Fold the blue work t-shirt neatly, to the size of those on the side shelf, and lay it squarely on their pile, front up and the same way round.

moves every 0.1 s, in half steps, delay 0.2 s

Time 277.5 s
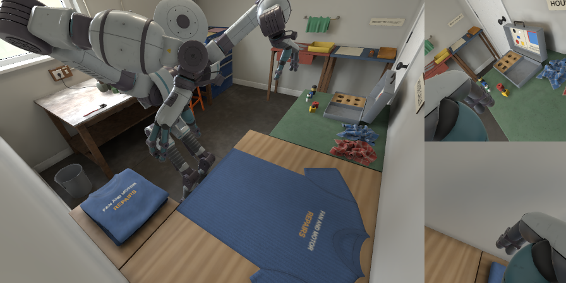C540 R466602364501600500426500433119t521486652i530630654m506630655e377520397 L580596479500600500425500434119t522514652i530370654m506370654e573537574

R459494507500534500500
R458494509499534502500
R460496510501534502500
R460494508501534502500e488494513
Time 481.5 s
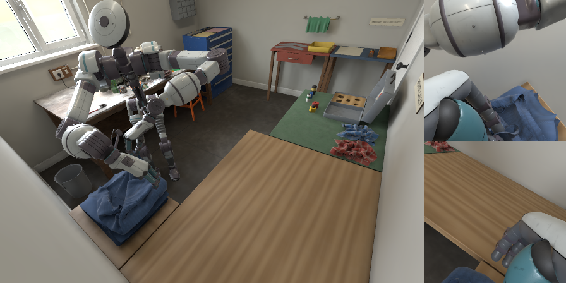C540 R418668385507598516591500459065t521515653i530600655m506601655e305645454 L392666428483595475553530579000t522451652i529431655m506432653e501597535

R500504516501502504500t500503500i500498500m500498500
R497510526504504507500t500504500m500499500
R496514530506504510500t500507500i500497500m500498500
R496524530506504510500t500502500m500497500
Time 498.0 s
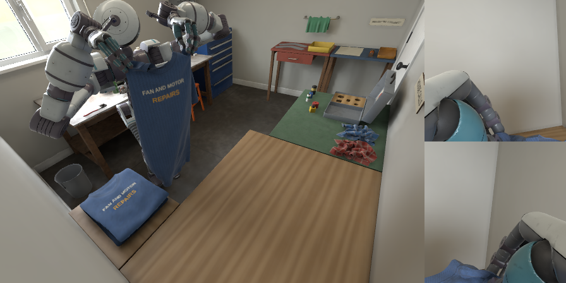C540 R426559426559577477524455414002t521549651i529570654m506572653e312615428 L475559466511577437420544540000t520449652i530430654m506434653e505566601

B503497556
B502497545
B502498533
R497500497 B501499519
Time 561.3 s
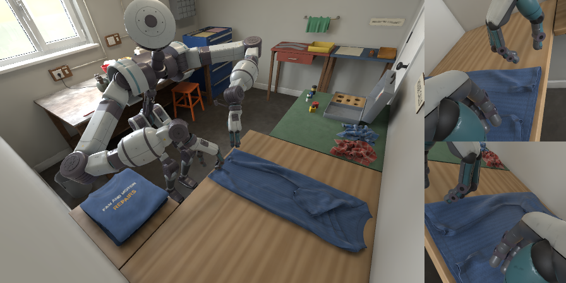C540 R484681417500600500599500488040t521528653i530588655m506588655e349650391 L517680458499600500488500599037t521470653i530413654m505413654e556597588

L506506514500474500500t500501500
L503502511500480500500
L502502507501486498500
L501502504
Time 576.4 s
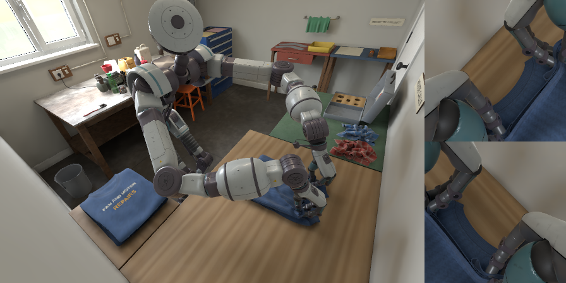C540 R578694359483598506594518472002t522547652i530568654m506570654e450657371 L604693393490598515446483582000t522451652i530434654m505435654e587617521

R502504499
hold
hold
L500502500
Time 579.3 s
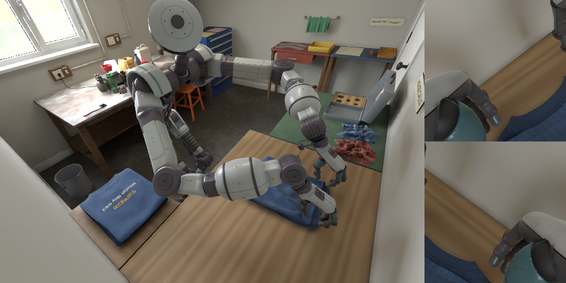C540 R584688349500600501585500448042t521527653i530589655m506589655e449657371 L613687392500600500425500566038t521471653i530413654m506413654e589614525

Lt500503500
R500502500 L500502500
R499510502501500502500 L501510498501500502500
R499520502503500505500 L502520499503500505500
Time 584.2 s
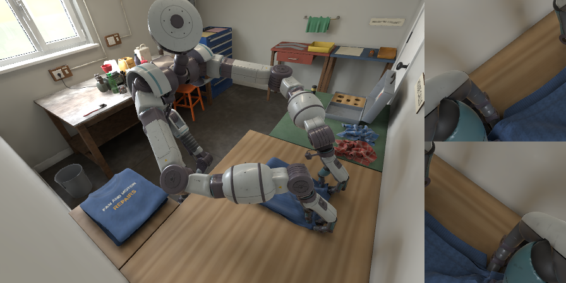C540 R585699348492599506585510448006t522546652i530571653m506574653e455659375 L616698389492599507426489566012t522456652i530425653m506423653e585620516

R501508496499500502500t501510497i500494498m500497499 Lm500503500
Lt501491498i500505499
Lt501490497m500503499
Li500505498
R502506499 L502510499t501489497i500505498m500503499
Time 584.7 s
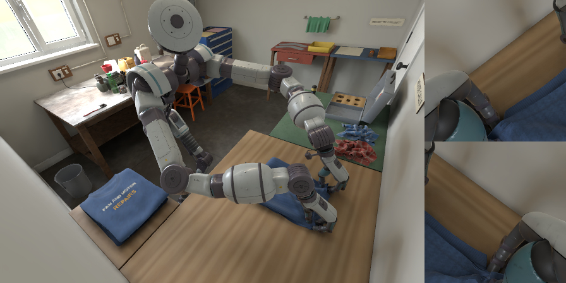C540 R585699348491599506585511448005t522546652i530571653m506572653e455658375 L616698389492599507426489566009t522455652i529427653m506425653e585620516

R502502499 L502506499
R501498496 L502500499
R501490496 L502494501i500505499
R501482498 L502484501
R499474502499500498500 L499476502499500498500
R495470503497500495500e487490488 L495468503497500497500i500506498m500503499e507478512
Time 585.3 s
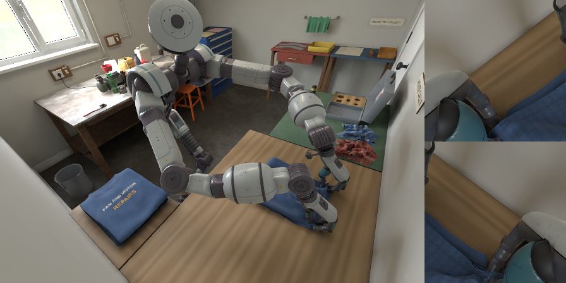C540 R586698348491599506585511448003t522547652i530571653m506571653e455658374 L617697389492599507426489566006t522454652i530428653m506426654e585619516

R493468504496500493500 L493468504493500494500
R493468504494500490500 L491466504492500492500
R495472505496500491500 L492474506494500492500t501491497
R495480505496500493500 L495478505495500495500
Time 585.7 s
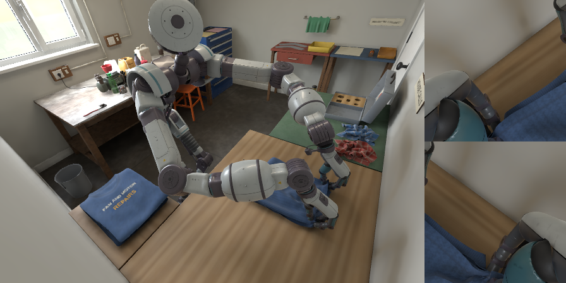C540 R585693348494600504585507447003t522548651i530571653m506571653e453656373 L616691390494600505425493566005t522453652i530428653m506426653e587616519

R495486503 L495486503497500497500
R496490501499500498500 L496490501497500497500
hold
L500498500
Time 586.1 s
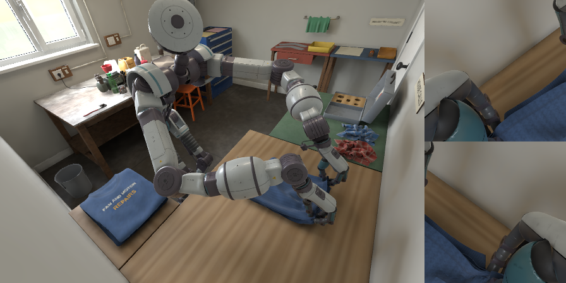C540 R584688349499600500585501447003t522548651i530571653m506571653e449657371 L615687390499600501425499566005t522453652i530428653m506426653e588614522

hold
hold
R500498500 L500498500
R498492501 L498492501
R495482505 L495482505
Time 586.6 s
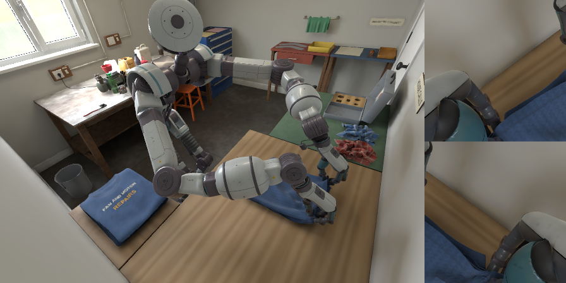C540 R584687349500600500585500447003t522548651i530571653m506571653e449657371 L615686390500600500425500566005t522453652i530428653m506426653e588614523

R492472508 L492472508
R489462509 L489462509e504474514
R484452512 L484452512e505468512
R479446515 L481446515e505466518
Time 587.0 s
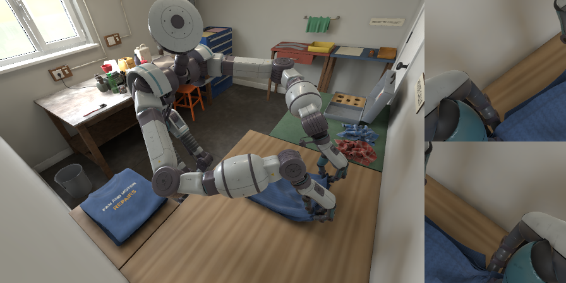C540 R583683350500600500585500447003t522548651i530571653m506571653e448656370 L613682392500600500425500566005t522453652i530428653m506426653e589612524

R477444516 L479444517
R477446516i500494498 L476444518
R476446518 L474444518
R474446520 L474448520502500501500
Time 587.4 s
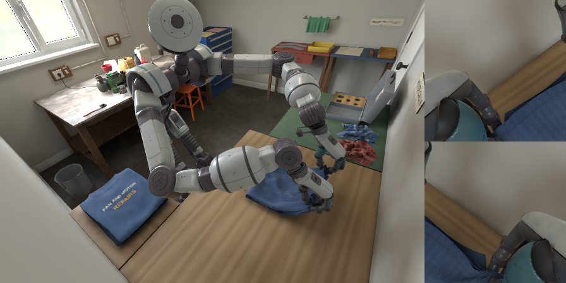C540 R579672353500600500585500447003t522548651i530571653m506571653e446653368 L609671395500600499425500566005t522453652i530428653m506426653e590606528

R472448519e485478486 L473450522e503468519
R469450520 L471448523e502464521
R469450522499498502500 L468448524
R468448524 L466450526
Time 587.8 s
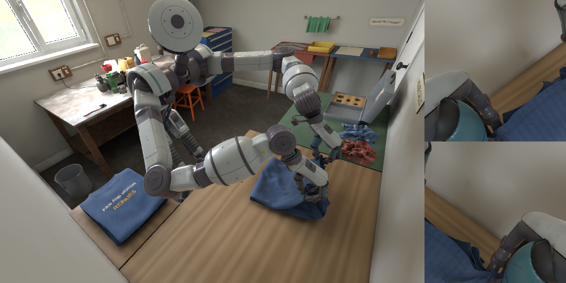C540 R573661357500600500585500447003t522548651i530571653m506571653e444650366 L604660399500600500425500566005t522453652i530428653m506426653e591601533

R466452526 L466452526
R466454526502498501500 L464452525502498501500
R464456525 L463454527
R462456525 L461456528e499470518
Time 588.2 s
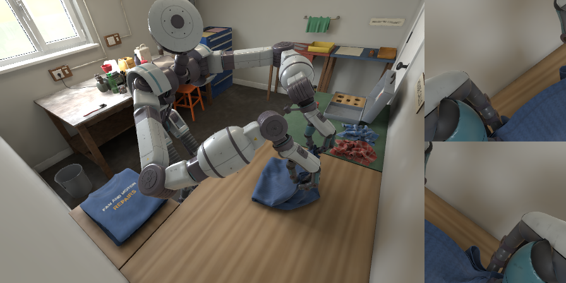C540 R566651363500600499585500448003t522548651i530571653m506571653e441646364 L597650404500600500425500566005t522453652i530428653m506426653e591595537

R461460527 L461458528499498502500e499472518
R463460529501498502500 L459460528e500476516
R461464528 L458466530502498501500e498478520
R459464528500498500500 L456464531e498476520
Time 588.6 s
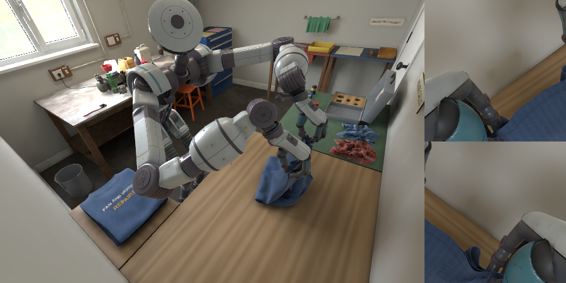C540 R559642368501600500586500449003t522548651i530571653m506571653e437644362 L589641410500600499424500565005t522453652i530428653m506426653e591590542

R455470529 L452470532502498501500e498480516
R454470531500498500500e476486489 L452468532e500480516
R454470531501496502500e477484492 L451472534502498501500e496480515
R455468529 L453468535502498501500e496476513
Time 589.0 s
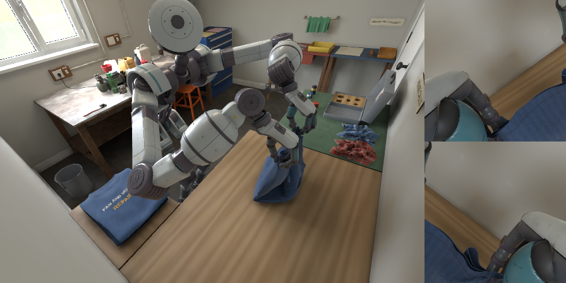C540 R550635374501600500586499450003t522548651i530571653m506571653e433642360 L580634417500600499423501564005t522453652i530428653m506426653e591585546

R456472529501496502500 L452470532501496502500e497480512
R459470526499496502500 L452468530501494502500e496478507
R461468522501494502500 L449468527502494501500e494472500
R460466516502492501500 L445464524502492501500e491466493
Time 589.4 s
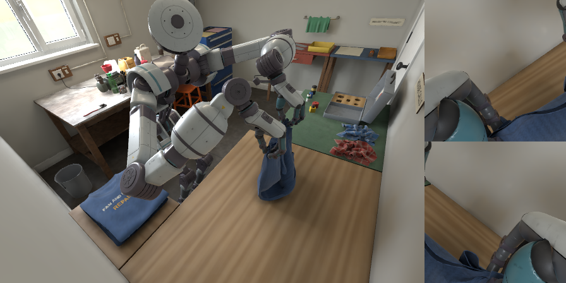C540 R541629381500600500588500452003t522548651i530571653m506571653e428639359 L570628424500600499422500562005t522453652i530428653m506426653e591581549

R459468511502490501500e468470487 L442466521502488501500
R463464506500488500500e461454485 L443464517502486501500
R468464502500488500500e465458486 L444466513502486501500
R474468497502486501500 L450466509502486501500
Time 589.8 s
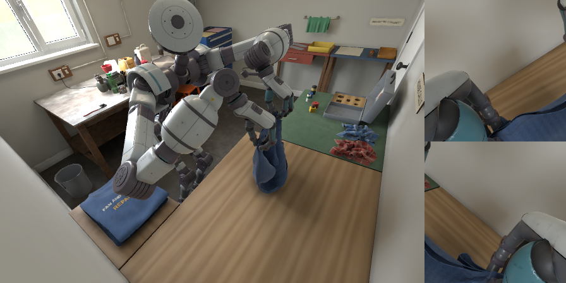C540 R533622384500600500590500457003t522548651i530571653m506571653e424635357 L559621429500600500417500556005t522453652i530428653m506426653e589575549

R476470491501486502500 L451470503502484501500
R479468488502484501500 L451466499502482501500
R478468483500484500500 L447468496502482501500
R476470481500482500500 L444470491502482501500e470438452
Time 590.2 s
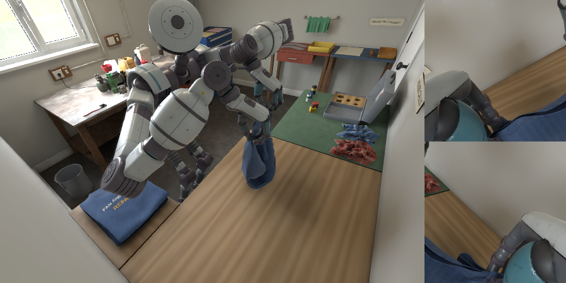C540 R527615383500600500594500467003t522548651i530571653m506571653e418629355 L548614431500600500412500547005t521453651i530428653m506426653e587569543

R479470478500482500500 L444470486502480501500e460422451
R480472474502480501500 L445470482500480500500e458430449
R485476473502482501500 L453476483500482500500
R491480474500484500500 L464480481502484501500
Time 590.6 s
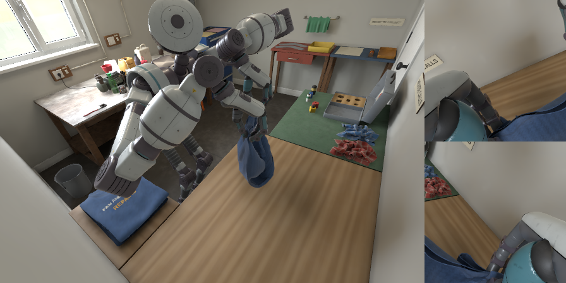C540 R523609379500600500598500479003t522548651i530571653m506571653e414626354 L536608429500600500406500535005t521453651i530428653m506426653e581557533

R497486482500488500500 L473486484502486501500
R497490487500492500500 L480488488500490500500
R498494493 L489492495
hold
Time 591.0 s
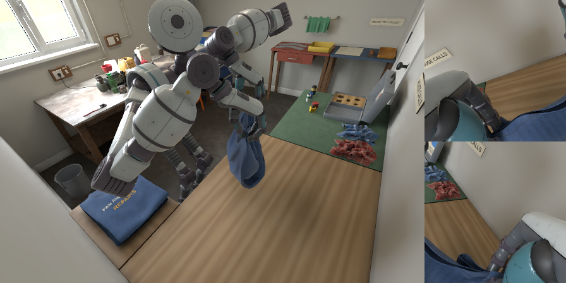C540 R521605375500600500599500490003t522548651i530571653m506571653e411625354 L529604426500600500403500524005t521453651i530428653m506426653e574550524

hold
hold
hold
hold
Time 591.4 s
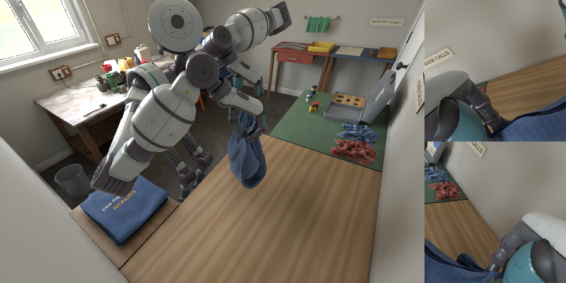C540 R520605374500600500600500490003t522548651i530571653m506571653e411625354 L528604426500600500403500523005t521453651i530428653m506426653e573549522

R500498500
hold
hold
hold
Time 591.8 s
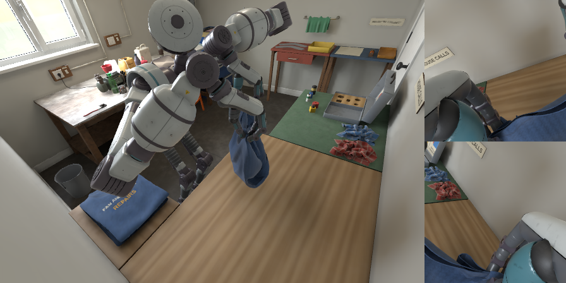C540 R520605374500600500600500490003t522548651i530571653m506571653e411625354 L528604426500600500403500523005t521453651i530428653m506426653e573549522

hold
hold
hold
hold
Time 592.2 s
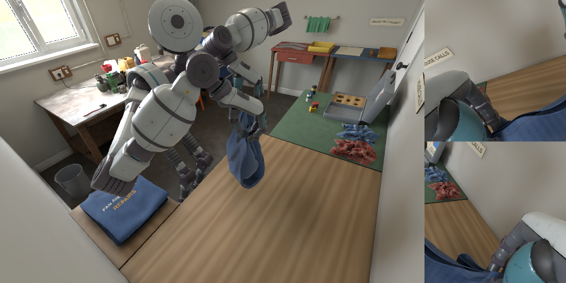C540 R520605374500600500600500490003t522548651i530571653m506571653e411625354 L528604426500600500403500523005t521453651i530428653m506426653e573549522

hold
hold
hold
hold
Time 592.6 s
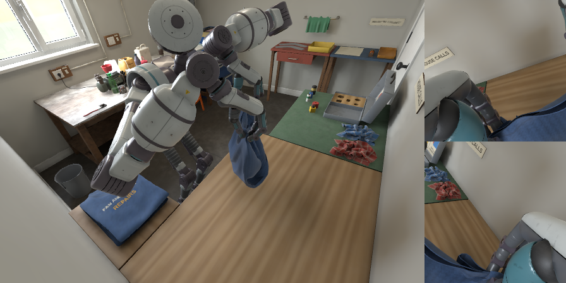C540 R520605374500600500600500490003t522548651i530571653m506571653e411625354 L528604426500600500403500523005t521453651i530428653m506426653e573549522

hold
hold
hold
hold
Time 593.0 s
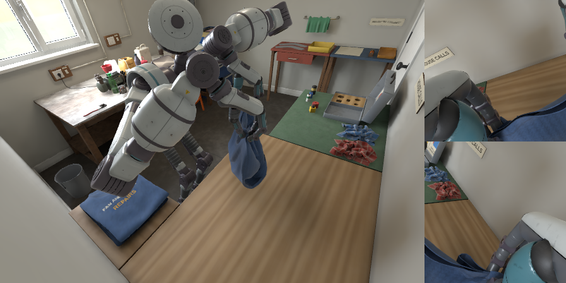C540 R520605374500600500600500490003t522548651i530571653m506571653e411625354 L528604426500600500403500523005t521453651i530428653m506426653e573549522

hold
hold
hold
hold
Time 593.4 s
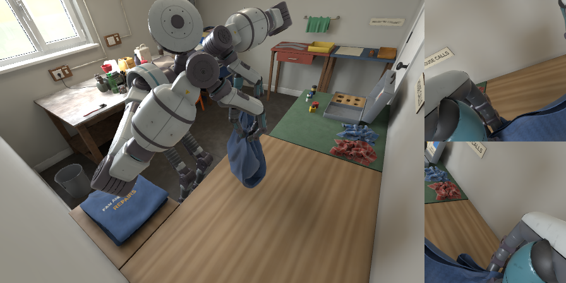C540 R520605374500600500600500490003t522548651i530571653m506571653e411625354 L528604426500600500403500523005t521453651i530428653m506426653e573549522

hold
hold
hold
hold
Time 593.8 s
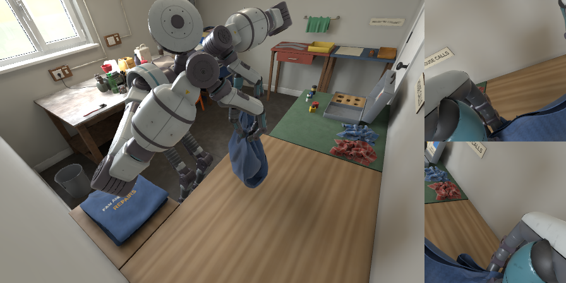C540 R520605374500600500600500490003t522548651i530571653m506571653e411625354 L528604426500600500403500523005t521453651i530428653m506426653e573549522

hold
hold
hold
hold
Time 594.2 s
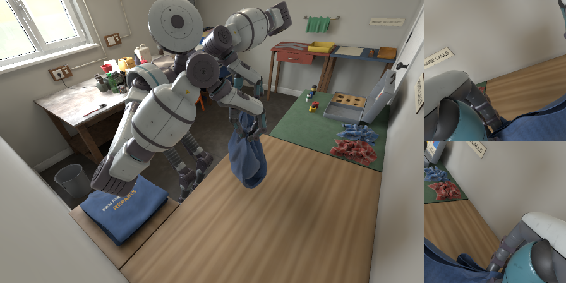C540 R520605374500600500600500490003t522548651i530571653m506571653e411625354 L528604426500600500403500523005t521453651i530428653m506426653e573549522

hold
hold
hold
hold
hold
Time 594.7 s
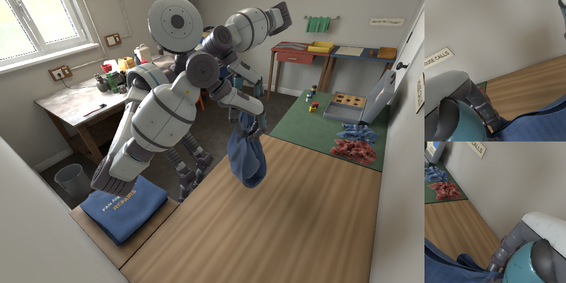C540 R520605374500600500600500490003t522548651i530571653m506571653e411625354 L528604426500600500403500523005t521453651i530428653m506426653e573549522

hold
hold
hold
B498500500
B488501500
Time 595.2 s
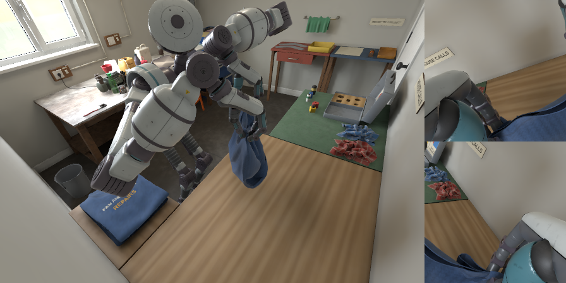C540 R520605374500600500600500490003t522548651i530571653m506571653e411625354 L528604426500600500403500523005t521453651i530428653m506426653e573549522

B473502500
B457503501
B448503501
B445504501
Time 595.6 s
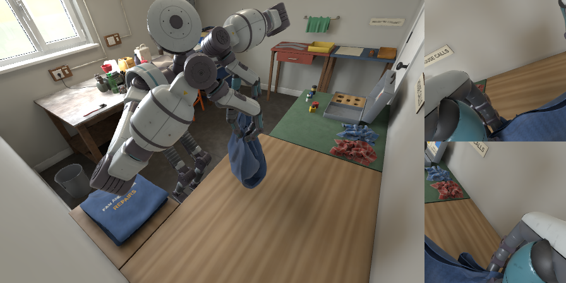C540 R517606377499600501600501490003t522548651i530571653m506571653e408625357 L524605429499600500403499523005t521453651i530428653m506426653e570549525

B451504500
B463503500
B480501501
hold
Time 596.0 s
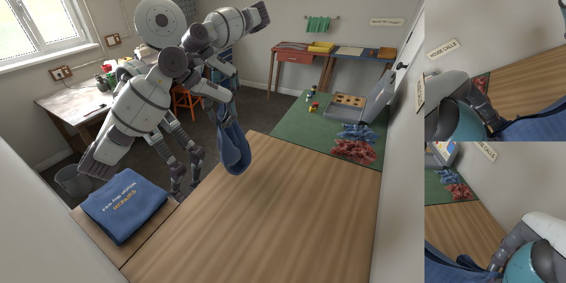C540 R498604394501600500600499490002t522548651i530571653m506571653e392625371 L505603445500600499403500523005t521453651i530428653m506426653e554549539

hold
hold
hold
hold
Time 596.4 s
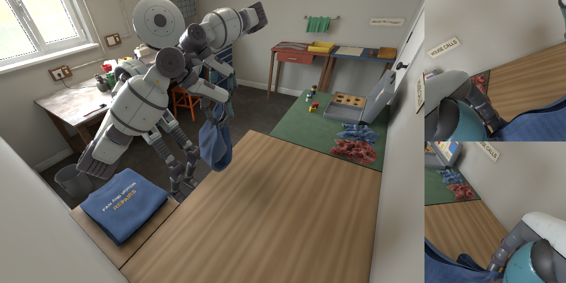C540 R498605394500600500600500491002t522548651i530571653m506571653e388625374 L505604446500600500403500523005t521453651i530428653m506426653e550549543

hold
hold
hold
hold
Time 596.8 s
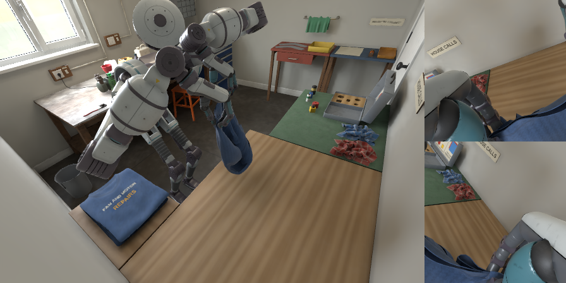C540 R497604395500600500600500491002t522548651i530571653m506571653e389625374 L504603447500600500403500523005t521453651i530428653m506426653e550549543

hold
R505498504 L510498503501502498500
R515498504499502498500 L522498502499504498500
R528500504499506496500 L541500501499508496500
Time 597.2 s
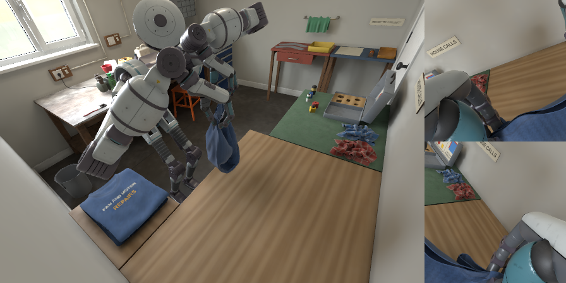C540 R497605395500600500600500491002t522548651i530571653m506571653e388625374 L505604446500600500403500523005t521453651i530428653m506426653e550549543

R538500505500508494500 L555502503499510496500
R548502505500510494500 L568502502498512493500
R554504507498512491500 L577504501496514493500e521518552
R556506507496512491500 L583506500496514491500
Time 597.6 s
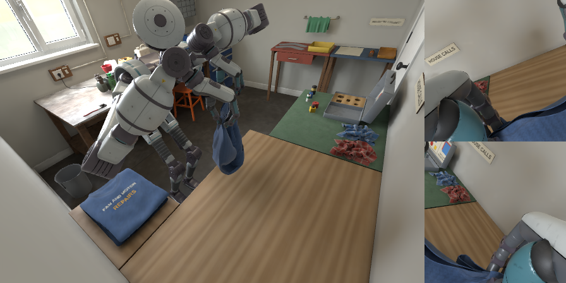C540 R504605395503600500599497487002t522548651i530571653m506571653e392625374 L514604446503600500404503528005t521453651i530428653m506426653e552551548

R557506506497512489500 L583506500496514491500
R557508504498512491500 L581508500494514490500
R557510504498512491500 L580510497494514492500e518526553
R557510506497512489500 L580512497494514492500
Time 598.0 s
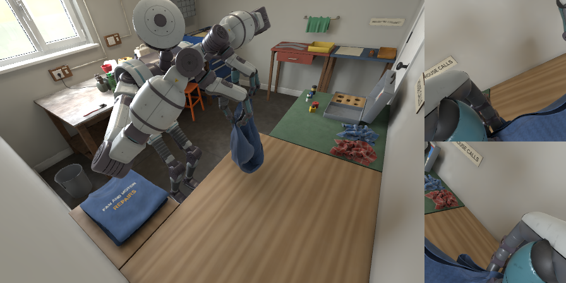C540 R516606396509600498597491478002t522548651i530571653m506571653e400626375 L531605446509600497408509538005t521453651i530428653m506426653e557556558

R556512507497512489500 L580512497494514492500
R555512505496514491500 L578510495494514490500
R557512504496514491500 L579510493494514490500e511526541
R558514502496514491500 L581514492494514492500e511530541
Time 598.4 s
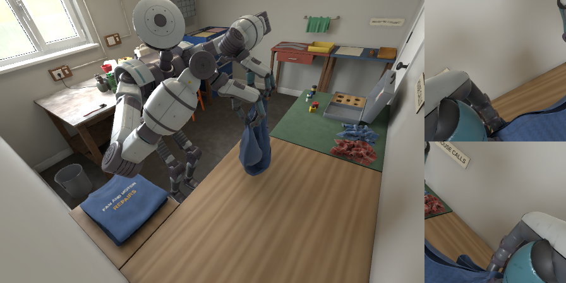C540 R528608397515599496594484470002t522548651i530571653m506571653e408629377 L548607445514599493413515546005t521453651i530428653m506426654e561562568

R560516502496514491500 L585514493492514492500e511532543
R566518502494514490500 L588516489492514492500e512536539
R570518501494514490500 L595518487492514492500e511534536
R570524501494514490500 L596524485492516492500
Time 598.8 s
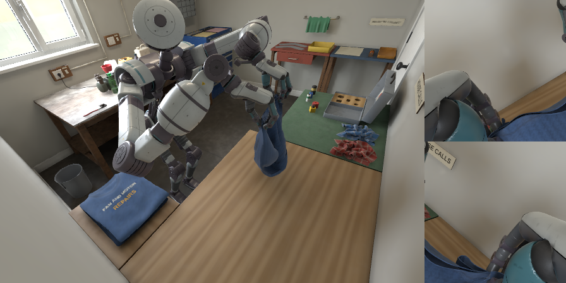C540 R540611397520598492589478461002t522548651i530571653m506571653e417631379 L565610443519597488419522554005t522452651i530428653m506426654e564568575

R566528500494516490500 L591528486492516492500
R556532501494514490500 L574532488492512492500
R541534501494510490500 L557534491490508491500
R521542500493504488500 L530540496490506491500e506532516
